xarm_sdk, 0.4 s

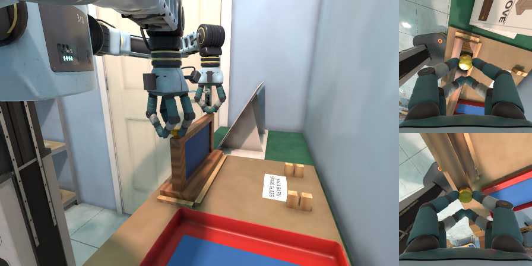R 343 -100 197, 0 0 -100, 69 -73 0, 20, tips 19 -18 131, 19 18 131, -19 6 127, -19 -6 127. L 454 142 197, 0 0 -100, 99 -12 0, 20, tips 19 18 130, 19 -18 131, -19 -6 127, -19 6 127. Base. Camera 387 -546 328, 4 95 -29, 100 -5 -1
right.set_servo_cartesian([343.4, -99.6, 196.6, 180.0, 0.2, 43.5])
right.set_gripper_position(149)
right.move_thumb(18.9, -17.9, 130.7)
right.move_index(18.6, 18.0, 130.7)
right.move_middle(-18.6, 5.7, 126.8)
right.move_ring(-18.6, -6.0, 126.8)
left.set_servo_cartesian([454.4, 141.6, 196.9, 179.9, -0.2, 82.8])
left.set_gripper_position(149)
left.move_thumb(18.6, 17.8, 130.5)
left.move_index(18.6, -18.0, 130.7)
left.move_middle(-18.6, -5.9, 126.6)
left.move_ring(-18.6, 5.9, 126.8)
base.move(0.0, 0.0, 0.0)

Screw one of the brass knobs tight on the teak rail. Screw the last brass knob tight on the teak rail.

right.set_servo_cartesian([339.4, -81.1, 196.1, 179.9, 0.1, -19.5])
right.set_gripper_position(35)
right.move_thumb(18.9, -3.1, 125.5)
right.move_index(18.6, -1.9, 122.1)
right.move_middle(-18.6, -2.2, 123.3)
right.move_ring(-18.6, 1.0, 123.8)
left.set_servo_cartesian([439.8, 154.1, 197.3, 179.9, -0.1, 19.9])
left.set_gripper_position(36)
left.move_thumb(18.5, 3.7, 125.5)
left.move_index(18.6, 3.4, 121.8)
left.move_middle(-18.6, 1.9, 122.1)
left.move_ring(-18.6, -1.8, 122.3)
base.move(0.2, -0.1, 0.0)
